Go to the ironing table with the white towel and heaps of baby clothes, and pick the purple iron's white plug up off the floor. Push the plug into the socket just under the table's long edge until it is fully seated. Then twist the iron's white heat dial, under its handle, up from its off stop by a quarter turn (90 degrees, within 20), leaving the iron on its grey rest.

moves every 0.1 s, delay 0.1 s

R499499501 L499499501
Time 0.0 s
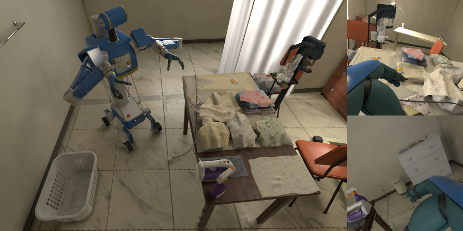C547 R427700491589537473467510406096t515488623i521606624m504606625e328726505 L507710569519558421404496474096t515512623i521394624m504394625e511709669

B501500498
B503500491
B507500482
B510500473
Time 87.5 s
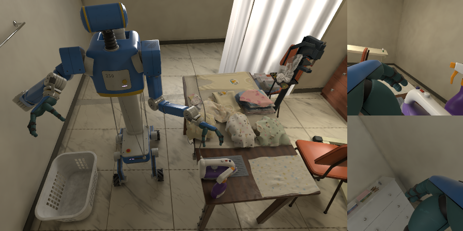C547 R373657380556537426418510443096t515488623i521606624m504606625e301683449 L558730409508553415402518503077t515499625i522407626m504407625e473738505

L500499506495494513500e504500503
L500500505497496509500e504501503
L500500503498497506500e504500503
L500499502
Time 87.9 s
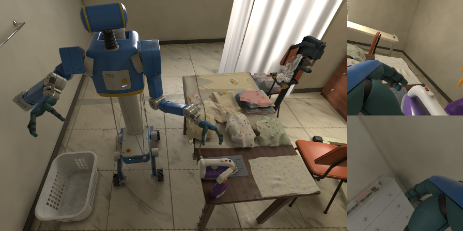C547 R373657380556537426418510443096t515488623i521606624m504606625e301683449 L558730411506549413400503495080t515501624i522406626m504405625e474738506

hold
hold
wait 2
L501499501
L502500501
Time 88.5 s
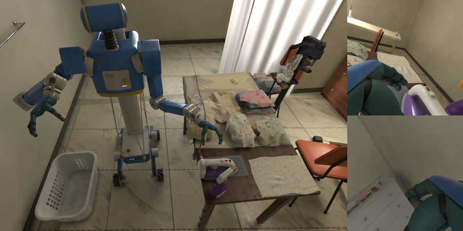C547 R373657380556537426418510443096t515488623i521606624m504606625e301683449 L558730411506549413400500493080t515501624i522406626m504405625e475738506

L503501501
hold
hold
hold
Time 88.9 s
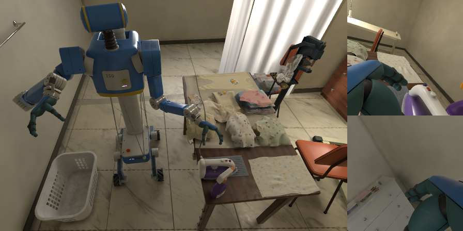C547 R373657380556537426418510443096t515488623i521606624m504606625e301683449 L558731411506548413400500493080t515501624i522406626m504405625e476738507

Li499499500m500501500
Lt500502500i498496500m500511499
Lt500506500i496492500m501535485
Lt500509499i495491499m502544465
Lt501509498i496493498m502536454
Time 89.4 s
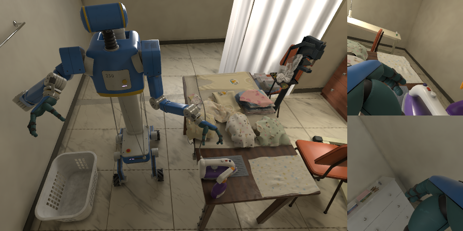C547 R373657380556537426418510443096t515488623i521606624m504606625e301683449 L558731411506548413400500493076t515505625i519399625m504430617e476738507

Lm502517465
hold
Lt500501500m500501494
hold
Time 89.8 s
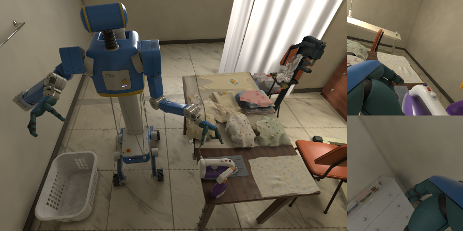C547 R373657380556537426418510443096t515488623i521606624m504606625e301683449 L558731411506548413400500493070t515512623i516398625m506456576e476738507

hold
hold
L501504497t500489502i500511501e506500504
L502510493500501500500t500488501i500512500e513500507
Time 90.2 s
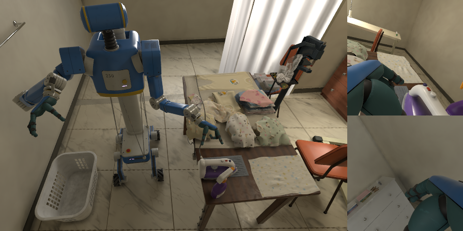C547 R373657380556537426418511443096t515488623i521606624m504606625e301683449 L559731410506548413400500493068t515510624i516399625m506456574e476738507

L503515489500502500500t500488501i500511500e517499508
L503518487500502500500t500489499i500509499e518498507
L503519486500502500500t500489500i500505500e519498506
R500499501 L503518487500502501500t500489500i500505500e519498505
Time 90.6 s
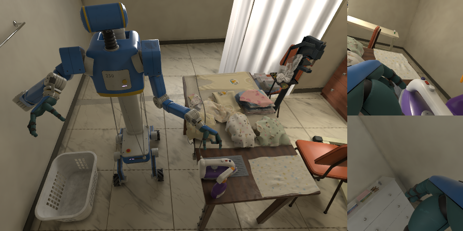C547 R373657380556537426418510443096t515488623i521606624m504606625e301683449 L560738405504549413400500496044t515494624i516414625m506456574e483738510

L502513490500502501500t500494500i500505500e515498503
L502508494t500501500i500501500e510498502
L501504498t500491499i500511499m500500499
Lt500498500i500502500m500501500
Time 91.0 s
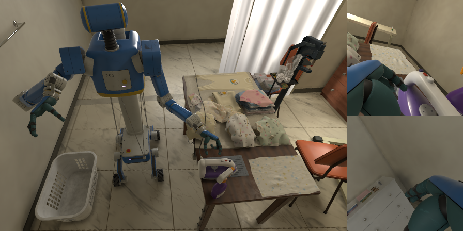C547 R373657380556537426418510443096t515488623i521606624m504606625e301683449 L560743402502549413400500497036t515488624i516419625m506456574e488737511

Lt500489499i500512499m500500499
Lt500503500i500496500m500500501
hold
L499500498t500507501i500492501e501500498
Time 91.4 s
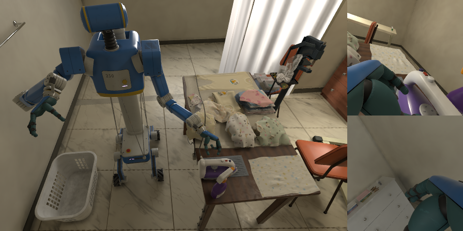C547 R373657380556537426418510443096t515488623i521606624m504606625e301683449 L560743402502549413400500497029t515483624i516424625m506456574e488737511

L499503493499498499500e501499495
L499507488499496499500t500501500e500499490
L499509485500494500500e498500485
L498510484500494500500t500496500i500502500m500500499e497500482
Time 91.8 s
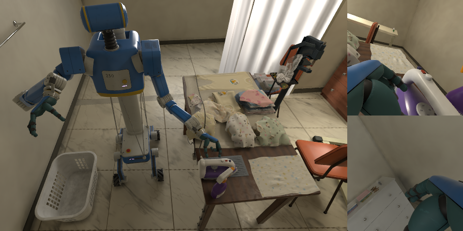C547 R373657380556537426418510443096t515488623i521606624m504606625e301683449 L560745398506548412400500494037t515488625i516418626m506456575e488737509

L498510483500494500500t500492499i500507499m500500498e497499481
L499510485500495500500t500497500i500502500m500500499e499498483
L499508486500496500500t500502500i500499500m500500501e504498486
L500506489m500500501e507498491
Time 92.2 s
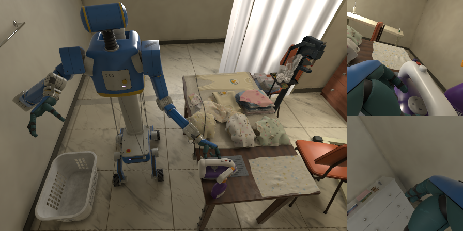C547 R373657380556537426418510443096t515488623i521606624m504606625e301683449 L560750391512548413401500486030t515483624i516421625m506456573e487736502

L501504492t500504500e508498495
L500502494500498500500t500489500i500512500e505498495
L499501496500496500500e500499494
L499501498500496500500i499512500e498499494
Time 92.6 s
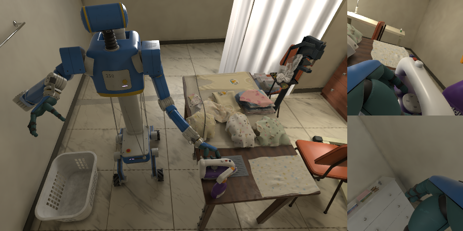C547 R373657380556537426418510443096t515488623i521606624m504606625e301683449 L560752388515548414401500483025t516480625i516425626m506456574e490736500

L499501500500497500500t499496499i500505499m500500499e500499497
L500501500500502500500t500491498i501511497m500500497e509498505
L502502501500511500500t501484496i502518495e520497514
L504501501501518500500m500500497
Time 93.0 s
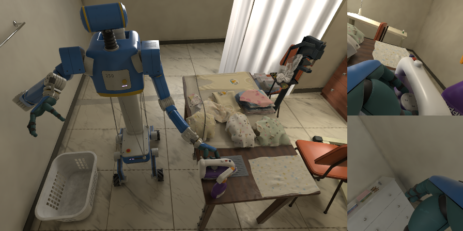C547 R373657380556537426418511443096t515488623i521606624m504606625e301683449 L560752388513548413401501486020t516477624i515428625m506456572e493735501

L504501501501520500500t500482495i502519495m500500497
L504501500500521500500m500500497
L504501500500521501500m500500497
L503501500500521501500
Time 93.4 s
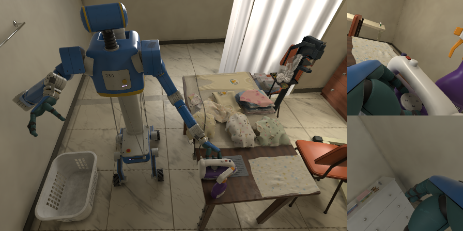C547 R373657380556537426418510443096t515488623i521606624m504606625e301683449 L561752387491548413401501510020t516477624i515428625m506456569e506731508

L503501499501521500500m500500497
L503501500501516500500
L502501501m500500497
L500501501500503501500
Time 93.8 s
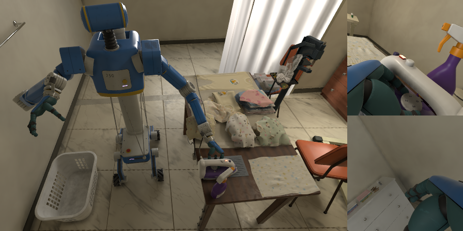C547 R373657380556537426418510443096t515488623i521606624m504606625e301683449 L561752387471548417406501534020t516477624i515429625m506456566e527716513

Lm500499498
hold
L499501501501500500500t500486497i502514497
L499500500t500495499i501505499
L499500499t500501500i500499500m500501501
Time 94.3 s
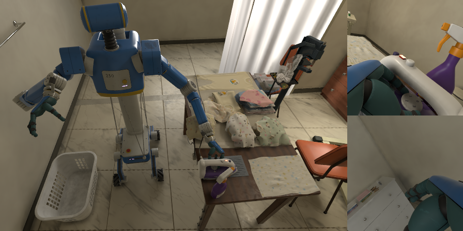C547 R373657380556537426418510443096t515488623i521606624m504606625e301683449 L561752387470548418406501535021t517477624i516428625m506455563e529715514

L500499499t499503500i499497500
L499498500500499500500t499505500i499495500
L498497501500494500500t499509500i499490500m500501505
L497496501500487500500t499509500i500489500m500500506
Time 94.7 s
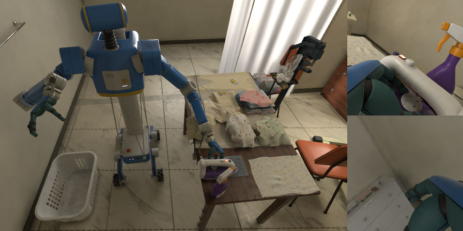C547 R373657380556537426418510443096t515488623i521606624m504606625e301683449 L561752387471548417406501533025t516481624i515426625m506456564e526717514

L496497502500483500500t499505500i500490500m500500506e454536490
L496497502500481500500i500496500m500500505e450533485
L496497501500481500500i500502500m500500504
L496498501500481500500t500497500i500505500m500500503
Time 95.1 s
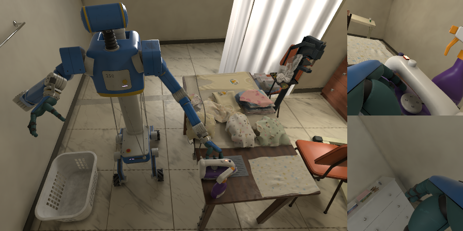C547 R373657380556537426418510443096t515488623i521606624m504606625e301683449 L561751388488548413401500514037t515488624i515415625m506457571e512728511

L496500500499482500500i500505500
L496501500500483499500t500497500e461511476
L496501499500487499500t500491499i500508499m500500498e477505482
L497500499500491500500t499491500i500510500m500500501e489501488
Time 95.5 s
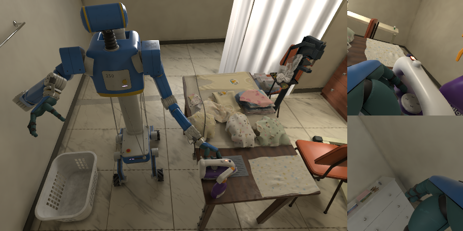C547 R373657380556537426418510443096t515488623i521606624m504606625e301683449 L560752388510548413401500489031t516485624i515420625m506457574e494735501

L499501498500495500500t499491500i500512500m500500501
Lt500497500i501504500m500500501
L501501500500506500500t500491498i501510498m500500497
L503501500500515500500t501484496i502515496
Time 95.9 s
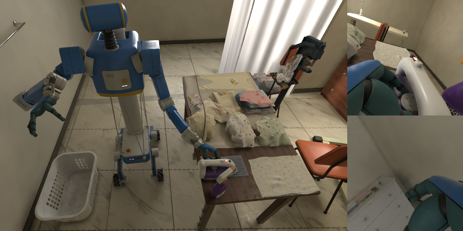C547 R373657380556537426418510443096t515488623i521606624m504606625e301683449 L560752387518548414402501480021t516478624i515427626m506457574e491735498

L504500500500520500500t500486496m500500497
L504500500500521500500t500483496i502518496m500500497
L504500499500521500500m500500497
L504500499500521500500m500500497e558468520
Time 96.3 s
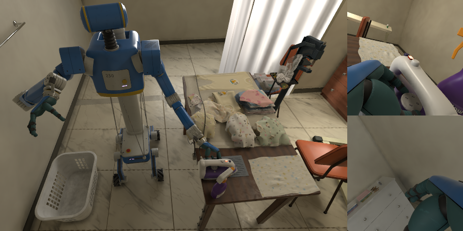C547 R373657380556537426418510443096t515488623i521606624m504606625e301683449 L560752387498548412400501503019t516476624i515428625m506457570e504731507

L503500499500521500500m500500497
L503500499501519500500t500487497i501513497
L502500500501513500500t500496499i501505499m500500501
L501500500t500501500i500499500
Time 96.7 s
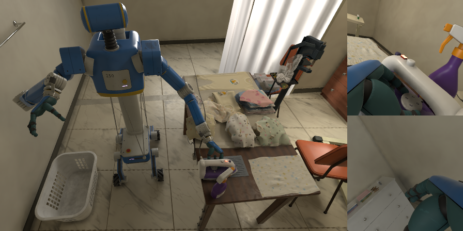C547 R373657380556537426418510443096t515488623i521606624m504606625e301683449 L561752387473548416405501531019t516476624i515428625m506457567e526717513

Lt500503500i500496500
Lt500505500i500495500
Lt499509500i500491500m500500503
Lt498510500i499490500m500500504
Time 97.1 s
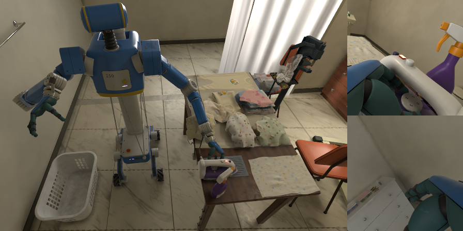C547 R373657380556537426418510443096t515488623i521606624m504606625e301683449 L561752387470548418406501535023t517480624i516426625m506457568e530714513

Lt497509500i499489500m500500504
Lt497507500i499490500m500500503
Li499491500
Lt497504500i499492500
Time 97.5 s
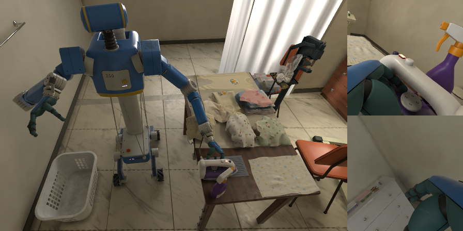C547 R373657380556537426418510443096t515488623i521606624m504606625e301683449 L561752387469548418406501535037t516490624i515419625m506457573e530714513

L502499501t497502500
L501498501500499500500i499493500m500500501
L500497501500493500500t498496500i500502500
L498497502500487499500t500488499i501511499m500500498
L497497502500483499500t501481498i502520498m500500497
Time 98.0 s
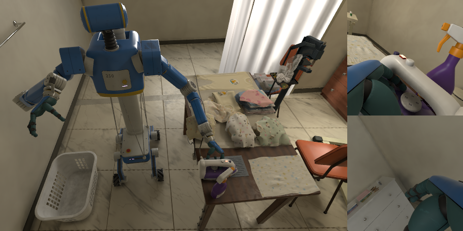C547 R373657380556537426418510443096t515488623i521606624m504606625e301683449 L561751387472548417405500532040t515491624i515416625m506457574e527716514

L496497502500481500500t501481498i501519498m500500497
L496497501500481500500t499507501i499493501m500500502
L495498500500481500500t499509501i499492501
L495499500500481500500t499510501i499491501e454517474
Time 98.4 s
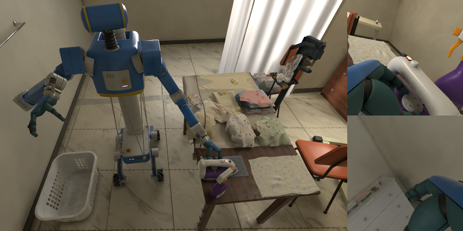C547 R373657380556537426418510443096t515488623i521606624m504606625e301683449 L561751388493548413400500508021t515478624i515428625m506457572e508730509

L496500500500482500500t500496500i500507500
L497501499500487499500t500496500i500503500
L497501498500492499500t501490499i501509499m500500499e485502486
L499501499500495500500t501484497i502514497m500500497
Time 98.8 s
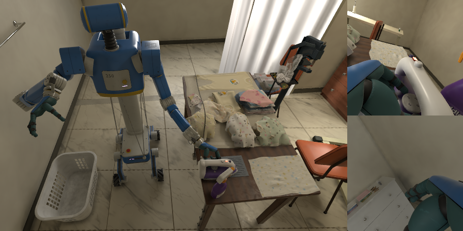C547 R373657380556537426418510443096t515488623i521606624m504606625e301683449 L560752388514548413401500484026t515482624i515425626m506457574e492735500

L500501499t501481496i502519496
L501500500500506500500m500500497
L503500500500515500500t500483496i501518496m500500497
L504500500500520500500m500500497
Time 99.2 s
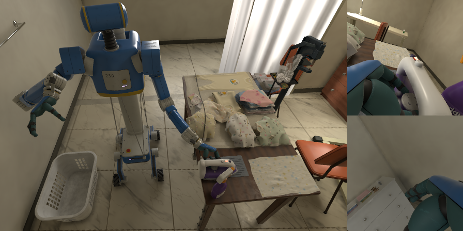C547 R373657380556537426418510443096t515488623i521606624m504606625e301683449 L560752387515548414402500483019t516476624i516428625m506457571e492735499

L504500500500521500500i502518496m500500497e551481526
L504501499500521500500m500500497e555475524
L503501499500521501500
L503501499500521501500m500500497
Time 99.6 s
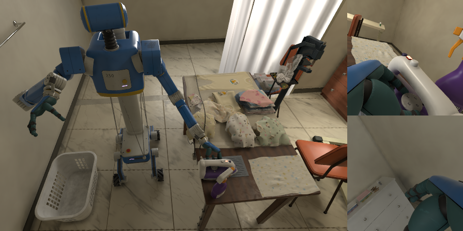C547 R373657380556537426418510443096t515488623i521606624m504606625e301683449 L561752387491548413401501511019t516476624i515428625m506457567e511728509

L503501499500519500500
L502501500501512500500
Lm500499498
hold
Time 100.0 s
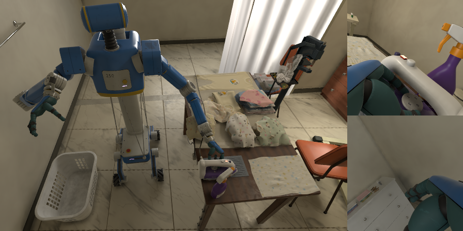C547 R373657380556537426418510443096t515488623i521606624m504606625e301683449 L561752387471548417406501534019t517476624i515428625m506457565e529715513

hold
hold
L499500498t500491498i501509498
Lt499500500i500501500
L499499498t500502500i500498500
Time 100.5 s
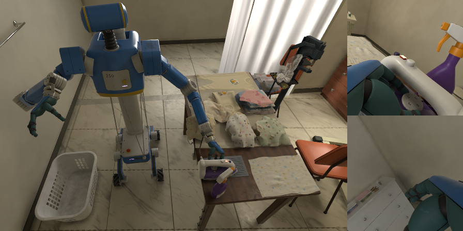C547 R373657380556537426418510443096t515488623i521606624m504606625e301683449 L561752387470548418406501535020t516477624i515428625m506456563e530714513

L499498500t500504500i500496500
L499497503500497500500t500509500i500491500m500501503
L499494507500494500500t499510500i500490500m500500506
L500489513499491500500t499506500i500491500m500501507
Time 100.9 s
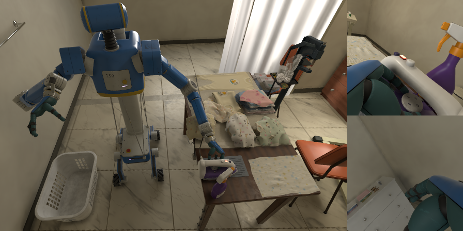C547 R373657380556537426418510443096t515488623i521606624m504606625e301683449 L561752388472549417405500532029t516483624i515422625m506456565e527716515

L500485519499489500500i500498500m500500506
L500481525500489500500i500502500m500500505
L500475528500490500500t500503500i500499500m500500504
L499469529500491500500e489503523
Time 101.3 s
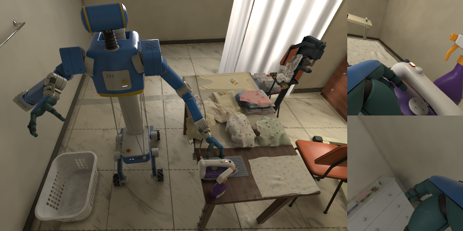C547 R373657380556537426418510443096t515488623i521606624m504606625e301683449 L562747394482548414402500520036t516488624i515418625m506457572e520722520

L498465529500492500500t500506500i500495500e494499523
L498462528499494500500t500505500i500495500e498496522
L498463526499496500500t500505500i500495500e501495520
L498470520500497500500e502494515
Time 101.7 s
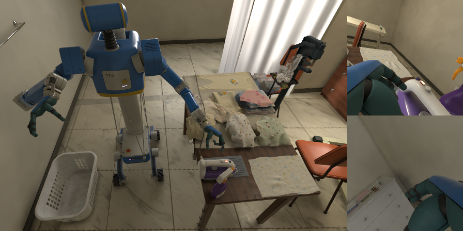C547 R373657380556537426418510443096t515488623i521606624m504606625e301683449 L562732407493548413400500508044t515493624i515413625m506457574e517721531

L498479513500498499500e502495509
L499489507
hold
hold
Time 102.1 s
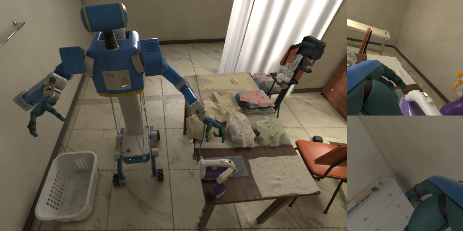C547 R373657380556537426418510443096t515488623i521606624m504606625e301683449 L562725412495548412400501506047t516495624i515411625m506457574e518720534

hold
hold
B499500500
B493499502
B482497505
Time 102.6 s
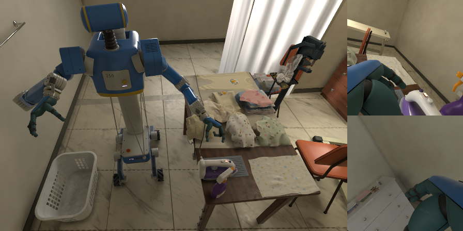C547 R373657380556537426418510443096t515488623i521606624m504606625e301683449 L562725412495548412400501506047t516495624i515411625m506457574e518720534

B468495508
B456493510
B446491513
B441490515
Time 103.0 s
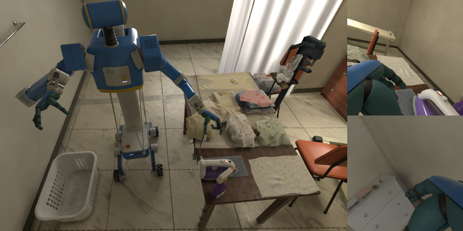C547 R373657396559537428420510441096t515488623i521606624m504606625e298683463 L560725434498548412400501503047t516495624i515411625m506457574e512720555

L498497501500499500500 B438490516
L499499499 B437490516
B440490515
B446491513
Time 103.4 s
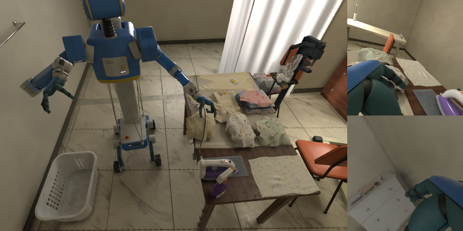C547 R371657418561537430423510437096t515488623i521606624m504606625e294683479 L557725463502548412400501498047t516495624i515411625m506457574e505720578

B454493511
B466495509
B478497506
hold
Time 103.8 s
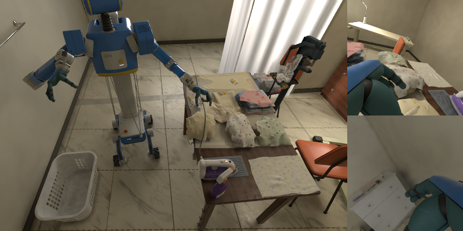C547 R368656435564536432425510435096t515488623i521606624m504606625e290683495 L553724486505548412400501495047t516495624i515411625m506457574e497720602

hold
hold
hold
hold
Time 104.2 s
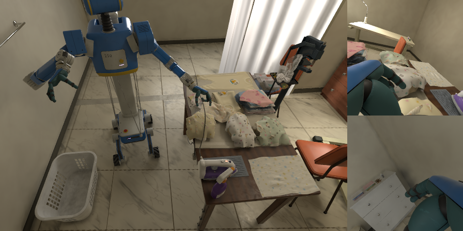C547 R369657434564537432425511435096t515488623i521606624m504606625e290683495 L554725485505548413400501495047t516495624i515411625m506457574e497720602

hold
hold
hold
hold
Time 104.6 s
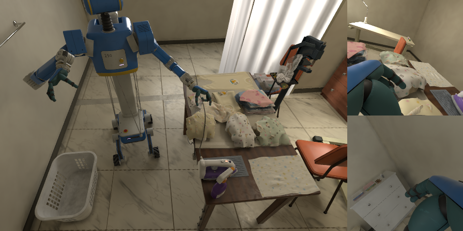C547 R369657435564537432425510435096t515488623i521606624m504606625e290683495 L554725485505548413400501495047t516495624i515411625m506457574e497720602

hold
L497498501500499500500i500501500
L486498501501496500500
L473498500502492501500t500499500
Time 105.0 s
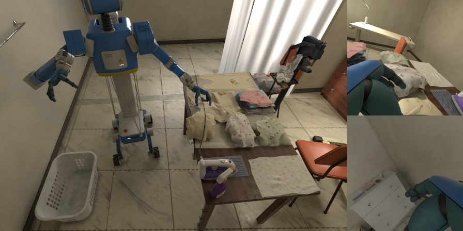C547 R369657434564537432425510435096t515488623i521606624m504606625e290683495 L553725485506549413400501493047t516496624i515411625m506457574e497721602

L462497499502488501500t500494500i500505500m500500499
L454497498502485501500t500495500m500499500e463526475
L448497498503483501500t500495500i500506500e460524470
L446498498504481502500t500496500m500500501e458521466
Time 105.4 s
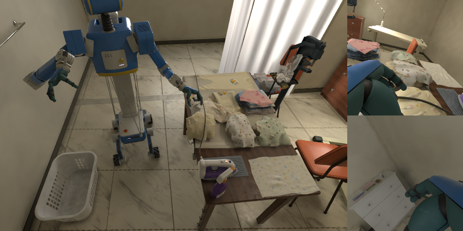C547 R369657434564537432425510435096t515488623i521606624m504606625e290683495 L535725485523552418404500473040t515491624i515416625m506456574e480732593

L449501498503481502500t500495500i500505500m500501500e463516465
L456507498503481502500t500497500i500502500e477510469
L468517499504481502500t500496500i500505500m500500499e487505474
L480526499504481502500t500499500i500501500m500499500e496502477
